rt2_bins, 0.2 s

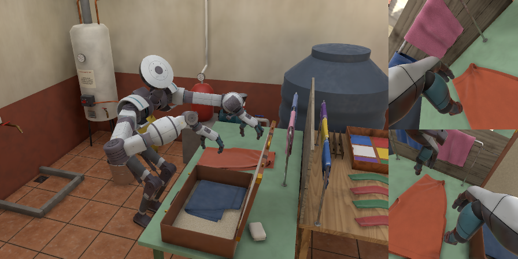R 690 -191 160, -4 22 -98, 99 14 -1, 80, tips 21 8 153, 30 108 155, 5 108 154. L 847 54 169, -1 24 -97, -99 -13 -2, 80, tips 21 -8 153, 30 -108 155, 6 -108 154. Base. Camera 1442 -1709 1114, -45 78 -44, 87 49 -2

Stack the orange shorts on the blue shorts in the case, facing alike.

0 144 136 131 114 125 131 84 128 128 128 128 128 128 128 128 128 100 143 131 112 126 133 84 128 128 128 128 128 128 128 128 128 128 128 128
